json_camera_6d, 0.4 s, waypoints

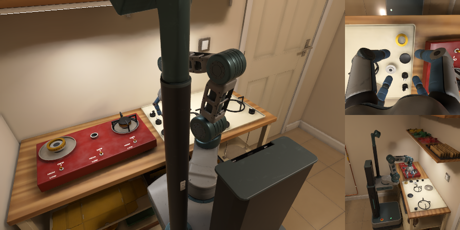R -13 -4 1006, 2 82 57, -94 -17 28, 89, tips 0 -54 158, 54 0 157, 0 54 157, -54 0 158. Base. Camera 711, -3 -82 -57
{"arm": {"position": [-0.013, -0.004, 1.006], "rotation": [-0.329, 0.539, -0.775, -0.944, -0.173, 0.281], "gripper": 0.089, "thumb": [0.000, -0.054, 0.158], "index": [0.054, 0.000, 0.157], "middle": [0.000, 0.054, 0.157], "ring": [-0.054, 0.000, 0.158]}, "base": [0.000, 0.000, 0.000]}

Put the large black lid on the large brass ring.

{"arm": {"position": [0.128, -0.014, 1.048], "rotation": [-0.332, 0.543, -0.772, -0.943, -0.169, 0.287], "gripper": 0.089, "thumb": [0.000, -0.054, 0.158], "index": [0.054, 0.000, 0.157], "middle": [0.000, 0.054, 0.157], "ring": [-0.054, 0.000, 0.158]}, "base": [0.000, 0.000, 0.000]}
